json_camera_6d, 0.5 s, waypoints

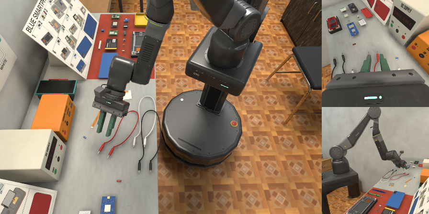R -196 83 741, -30 94 18, -92 -33 20, 25. Base. Camera 751, 2 -55 -83
{"arm": {"position": [-0.196, 0.083, 0.741], "rotation": [-0.244, 0.104, -0.964, -0.922, -0.331, 0.198], "gripper": 0.025}, "base": [0.000, 0.000, 0.000]}

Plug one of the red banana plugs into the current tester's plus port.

{"arm": {"position": [-0.215, 0.137, 0.774], "rotation": [-0.242, 0.105, -0.965, -0.924, -0.328, 0.196], "gripper": 0.025}, "base": [0.000, 0.000, 0.000]}
